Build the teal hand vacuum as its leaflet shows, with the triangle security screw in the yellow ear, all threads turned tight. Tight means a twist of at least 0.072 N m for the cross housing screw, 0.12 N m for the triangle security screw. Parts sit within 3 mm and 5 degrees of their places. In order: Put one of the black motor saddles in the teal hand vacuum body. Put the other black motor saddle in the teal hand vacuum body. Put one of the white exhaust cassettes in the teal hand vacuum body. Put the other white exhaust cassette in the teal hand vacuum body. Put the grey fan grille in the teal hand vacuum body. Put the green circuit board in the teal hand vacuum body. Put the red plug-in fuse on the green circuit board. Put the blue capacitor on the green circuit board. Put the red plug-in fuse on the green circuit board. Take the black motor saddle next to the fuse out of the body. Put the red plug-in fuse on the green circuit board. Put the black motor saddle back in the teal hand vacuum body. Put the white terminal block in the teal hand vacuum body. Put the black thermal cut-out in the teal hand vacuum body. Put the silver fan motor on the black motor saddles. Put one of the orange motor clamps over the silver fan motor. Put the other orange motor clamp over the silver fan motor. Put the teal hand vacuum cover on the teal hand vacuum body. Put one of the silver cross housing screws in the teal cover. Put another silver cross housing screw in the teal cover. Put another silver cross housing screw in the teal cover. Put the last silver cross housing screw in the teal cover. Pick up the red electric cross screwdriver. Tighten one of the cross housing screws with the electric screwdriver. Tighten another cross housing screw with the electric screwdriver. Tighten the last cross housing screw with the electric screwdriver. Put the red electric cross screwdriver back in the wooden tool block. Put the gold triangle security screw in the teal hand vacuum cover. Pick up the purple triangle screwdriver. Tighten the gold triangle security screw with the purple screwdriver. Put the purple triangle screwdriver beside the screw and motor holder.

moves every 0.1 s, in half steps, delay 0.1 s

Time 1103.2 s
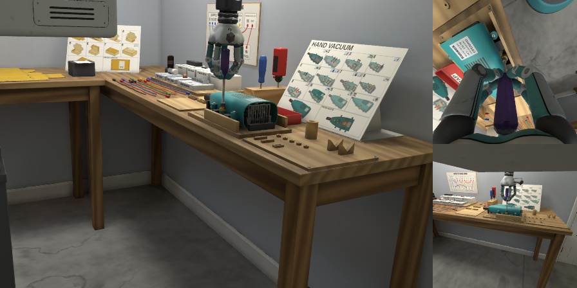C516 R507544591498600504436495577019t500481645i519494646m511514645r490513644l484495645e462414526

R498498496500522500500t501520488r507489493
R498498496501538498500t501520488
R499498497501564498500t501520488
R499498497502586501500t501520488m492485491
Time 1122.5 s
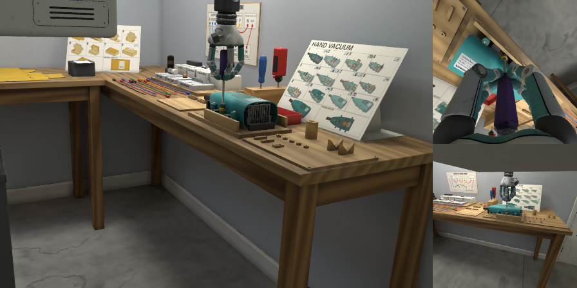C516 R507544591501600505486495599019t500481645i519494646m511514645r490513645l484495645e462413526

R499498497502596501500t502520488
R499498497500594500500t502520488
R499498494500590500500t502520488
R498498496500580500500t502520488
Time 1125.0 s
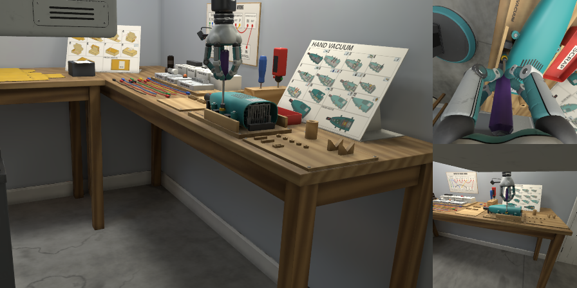C516 R507544591505600497599495485019t500481645i515492644m509513644r489514645l481496646e461415528

R499494497500488500500t502520488i476509482r506483490
R499492497501484498500t502520488
R498490499503486499500t501520488i476508483
R499490497502488501500t501520488m492490493
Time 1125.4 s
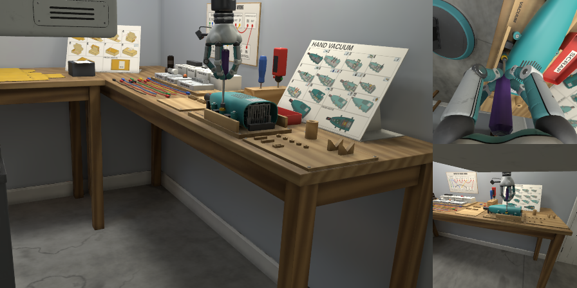C516 R507544591505600498600495495019t500481646i515493644m508513644r488513645l481495646e460414528

R499490497500490500500t501520488
R499492497500492500500
R499494497500492500500t501520488i477507484m493489493r509484490l529494483
R500494496500490500500
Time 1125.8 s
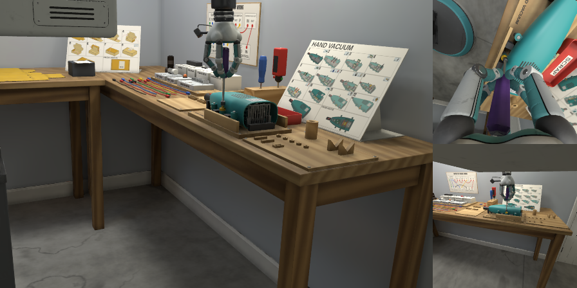C516 R507542591505600498600495502020t500481646i514494644m507514644r487513645l480495646e460414527

R499496497501490498500
R499496497501490498500
R499496497500490500500i478507485m494489494r510483489
R499496497500492500500
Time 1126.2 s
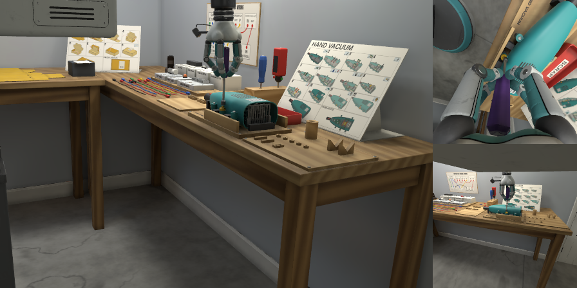C516 R507542591506600498599494509020t500481646i515494644m508514644r487513645l480495646e460413527

R499496497500492500500
R498496496500490500500
R498494496500490500500
R499494497
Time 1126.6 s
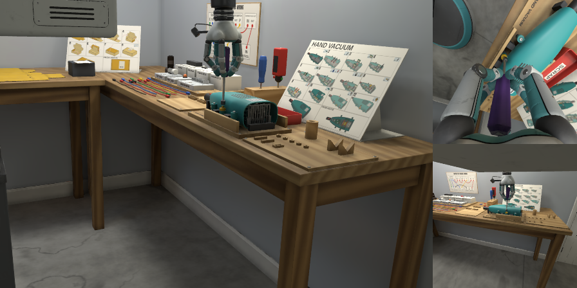C516 R507542591506600499599494516020t500481646i515494644m508514645r487513645l480495646e460413527

R499494497i479506486r511483488l530495482
hold
R499496497
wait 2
R500482496500494500500
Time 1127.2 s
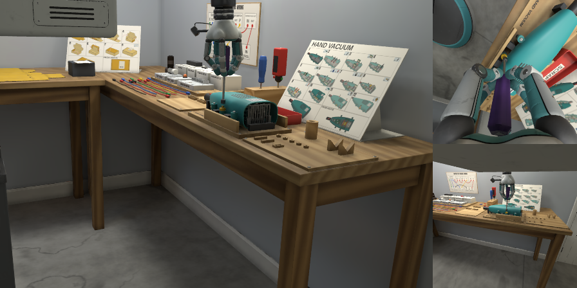C516 R507541591506600499598494517020t500481646i515494644m508514645r487513645l481495646e460412527

R503466495500488500500i480506487m495489494r511483488
R512458491502482501500
R523460486502478501500
R533468480500472500500
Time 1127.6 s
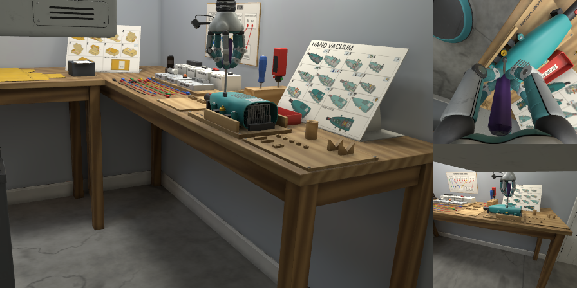C516 R510534590506600500596495529020t500481646i515494645m508513645r487513645l481495646e459409523

R540474480500468500500
R541480479500466500500t499521487i481506487r512483487l530495481
R541486479500466500500t499521488i481506488
R540490477498466499500t499521488
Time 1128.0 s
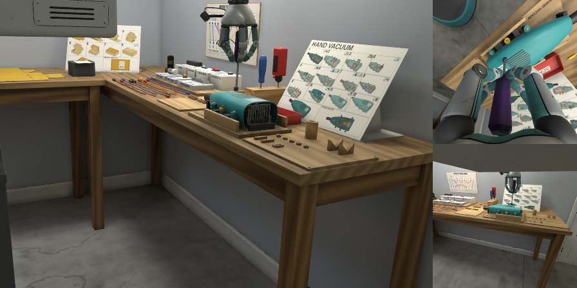C516 R519530586505600501585495552020t500481646i515494645m508513645r488514645l481495646e463408520

R540492477498466499500t499521487
R539494479500464500500t499521487m494490493
R538496481501466498500t499521487
R536498480501466498500t498521487
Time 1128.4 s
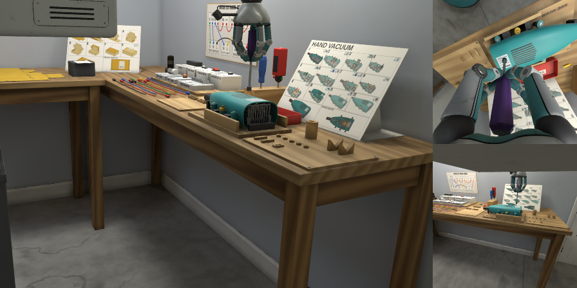C516 R528529582505600502569495572020t500481646i515494645m509513645r488513645l481495645e466409518

R536498480501466498500t498521487i481506488m495490494
R536498480500466500500t498521487r511482487
R535500482500466500500t498521487
R535502482499466497500t498521487
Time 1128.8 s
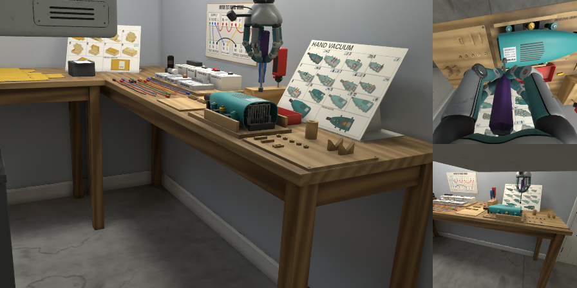C516 R536529578504600504548495588020t500481646i515494645m509513645r488513645l481495645e470411516

R535502482499466497500t498521487
R535502482501466498500t498521487i482506488
R535504482501466498500t498521487m495491494
R534504479501466498500t498521487
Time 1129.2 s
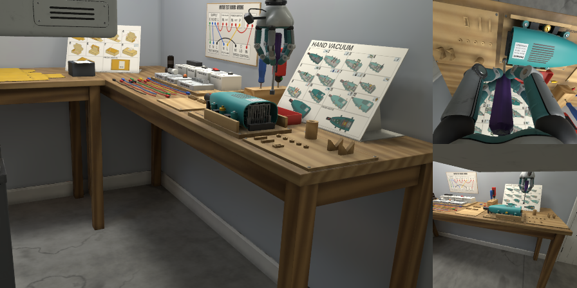C516 R544531575505600505523494597020t500481646i515494645m509513645r488513645l481495645e475414515

R536504480501464498500t498521487i482506489
R536506480499466497500t498521487
R538506481499466497500t498521487
R538508481500466496500t498521487m495491495r512482487
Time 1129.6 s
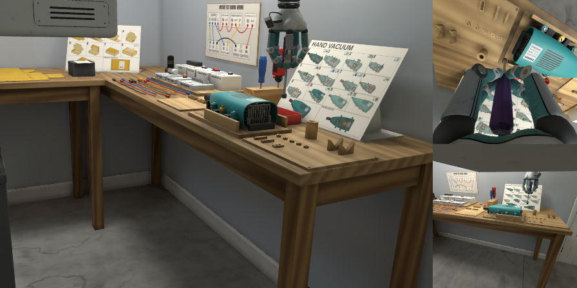C516 R552532571504600506497494600020t500481646i516494645m509513645r488513645l481495645e479418513

R537510478502466497500t498521487
R539510479501466498500t498521487
R540512477499468497500t497521487i482506489
R539514479499470497500t497521487
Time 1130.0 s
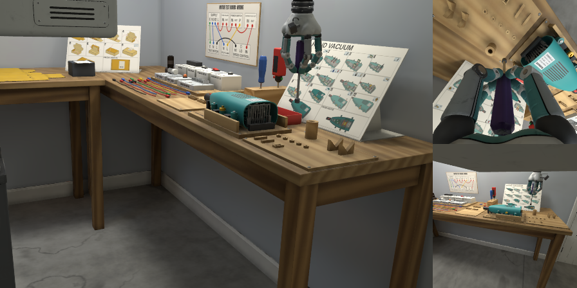C516 R561535567504600508471494596020t500481646i516494645m509513645r489514645l481495645e484423512

R536516480499472497500t497521487
R531518484502476497500t497521487
R525518487502482497500t497521487
R515518488501486498500t497521487
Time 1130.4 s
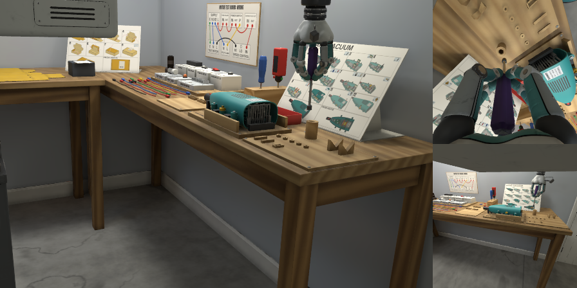C516 R568540564504600509454494589020t500481646i516494645m509513645r489514645l482495645e488428511

R510514492501490498500t497521487r511481486
R503508495500494500500t497521487
R499502497t497521487i483507489
Rt497521487
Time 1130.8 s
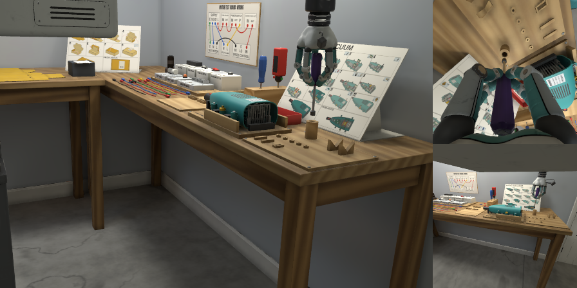C516 R569542563504600509450494586020t500481646i516494645m509513645r489513645l482495645e490431511

Rt497521487
R500498496t497521487
R501504491496500502500t497521487m494491494
R504510486491500506500t497521487i483506489
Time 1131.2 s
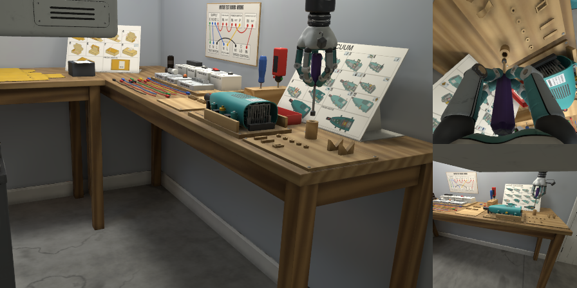C516 R569543563504600508450495586020t500481646i516494645m509513645r489513645l482495645e490432511

R502512489t497521487
R500512493t497521487
R498514496t497521487m494492495
R498520496t497521487
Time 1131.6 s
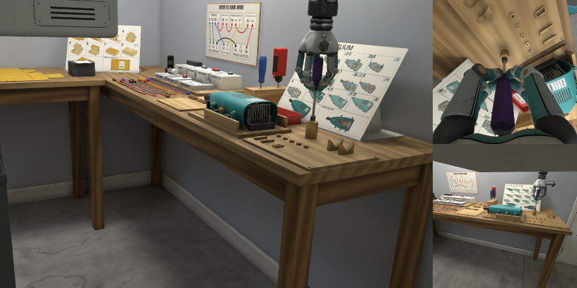C516 R569546561501600505450496586020t500481646i516494645m509514645r489513645l482495645e491435511

R499526497t497521487
R499532497t497521487
R499532497t497521487
R499526497t497521487
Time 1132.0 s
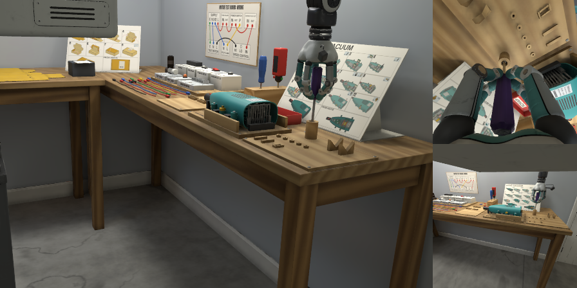C516 R570553561501600505450496586020t500481646i516494645m509514645r489513645l482495645e493440512

R499520497t497521487
R499516497t497521487
R499510497t497521487
R498506496t497521487
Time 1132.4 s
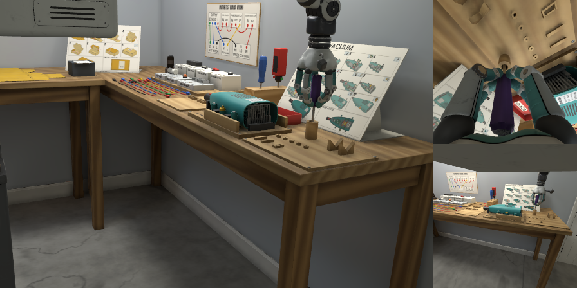C516 R570557561501600505450496586020t500481646i516494645m509514645r489513645l482495645e493442513

Rt497521487i483506490
Rt497521487
Rt497521487
Rt497521487
Rt498516491i487504492m496494496r509485490l523500486
Rt499506497i495502498m499498499r503495497l508499496
Rt500499500i501500500m500501500r499500500l500499500
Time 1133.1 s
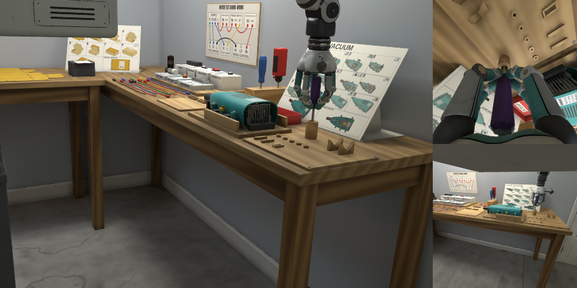C516 R569558561501600505450496586020t500480646i516494645m509514645r489514645l481495645e493443512

Rr499500500l500499500
Rt500499500i501500500m500501500r499500500l500499500
Ri501500500m501501500r500501500
R499498497t500498499i503499499m502502499r499502499l498498499
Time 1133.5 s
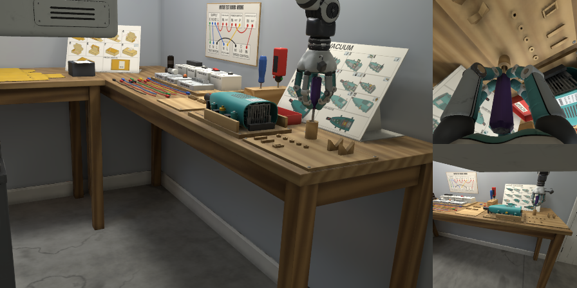C516 R569558561501600505450496586024t500478647i518494646m510515645r487515645l479495646e493442512

Rt500493500i509497500m505507501r496507500l493496500
Rt500489500i512496500m508510501r494510501l489495500
Rt500488501i514496501m509512502r492512502l487495501
Rt500488500i513496501m509512501r492512501l488496501
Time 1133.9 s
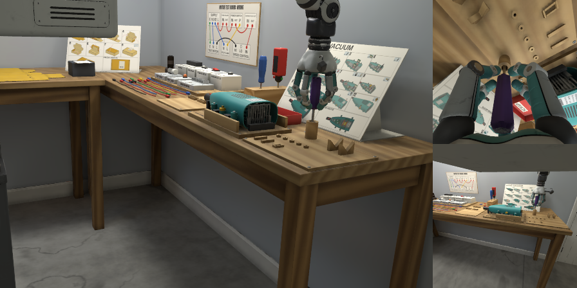C516 R570558561501600505450496586040t500470646i526491646m515522646r483522645l472491646e493443513

Rt500489500i512496501m509511501r492511501l488496501
Rt500488500i512496500m508511500r493511500l488496500
Rt500491500i510497500m507508500r494509500
hold
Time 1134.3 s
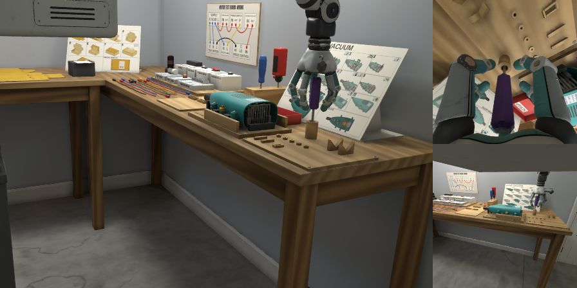C516 R570558561501600505450496586071t500456647i540487647m525535647r475535647l459487647e493443513

hold
R498494499
R498478499
R499456497
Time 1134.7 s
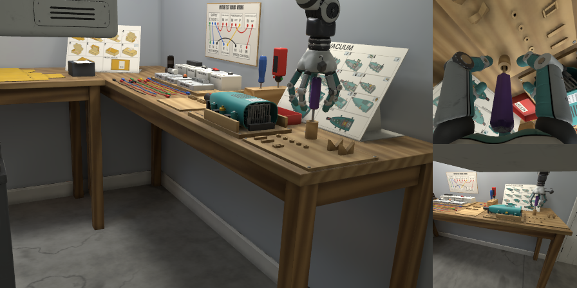C516 R569557562501600505450496586080t500452647i545485647m528538647r472539646l455485646e493441512

R498436496
R498420496
R498406496
R493398493
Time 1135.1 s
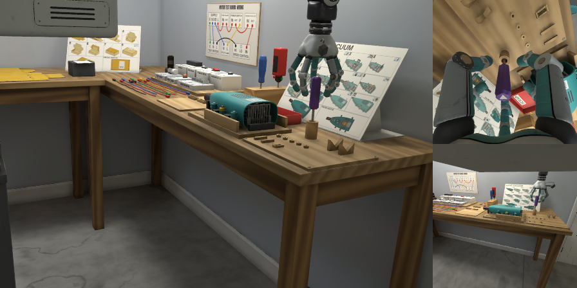C516 R569543561502600505450496586080t500452647i545485647m528538647r472539646l455485646e490431510

R476404483
R460420473
R450446467
R452472468
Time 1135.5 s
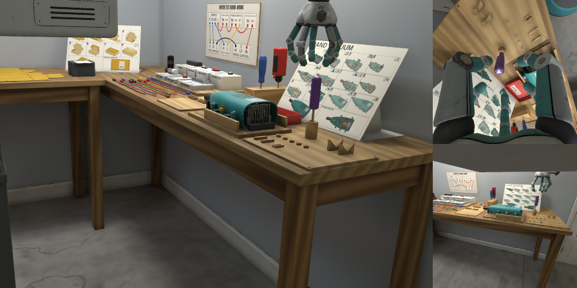C516 R563524558502600505450496586080t500452647i545485647m528538647r472539646l455485646e482415506

R466502475
R482520484
R491518492
hold
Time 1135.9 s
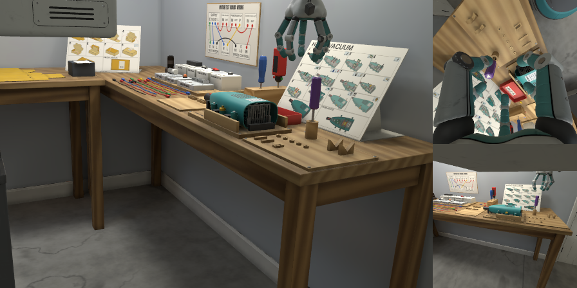C516 R557525554501600505450496586080t500452647i545485647m528538647r472539646l455485646e480412504

hold
hold
hold
hold
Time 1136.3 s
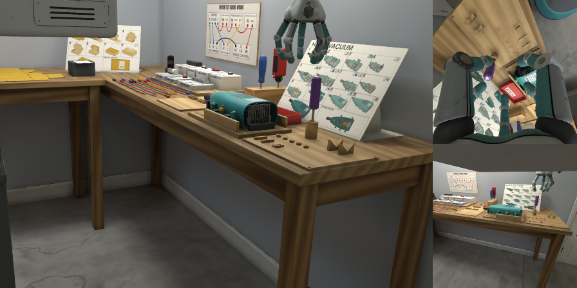C516 R557525554501600505450496586080t500452647i545485647m528538647r472539646l455485646e480412504

hold
hold
hold
hold
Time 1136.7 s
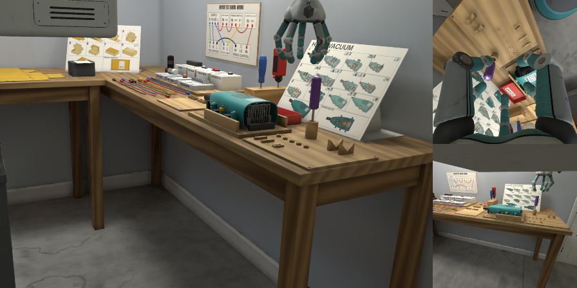C516 R557525554501600505450496586080t500452647i545485647m528538647r472539646l455485646e480412504

done
